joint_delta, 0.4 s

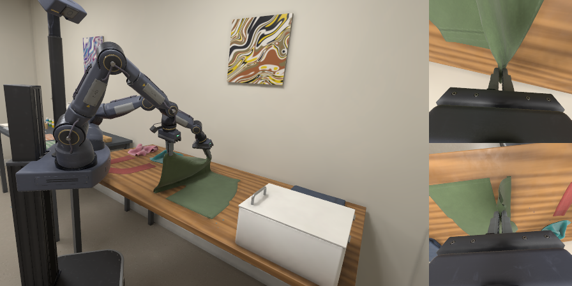R joints -1 28 9 105 -21 46 -13, 465 -142 226, 8 17 -98, -59 80 9, 5. L joints -18 77 -28 44 -11 39 57, 760 137 118, 47 15 -87, -58 79 -17, 7. Torso joints 593. Base. Camera 302 -1255 550, 32 92 -23, 95 -31 8

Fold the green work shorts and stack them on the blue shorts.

R479495500521496490528502 L499474497553497468495501 B509488500
